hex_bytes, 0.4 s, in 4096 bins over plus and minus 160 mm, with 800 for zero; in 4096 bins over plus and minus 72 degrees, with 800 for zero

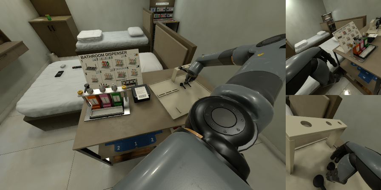R 377 526 631, -6 99 11, 71 -4 70, 40, tips 16 19 123, 26 76 125, 6 75 124, -13 40 66. L -629 261 149, 34 94 6, -15 12 -98, 12, tips 17 -26 124, 25 -67 125, 6 -44 75, -13 -40 66. Base. Head -38 48. Camera 565, 0 74 67, 100 0 0

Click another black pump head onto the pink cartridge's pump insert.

7FC7FF84380080080099B7FF81F8007F57CF7FA8007E0800800800800800800800800800800DF1800800800800800800800800800800800800800800800800800
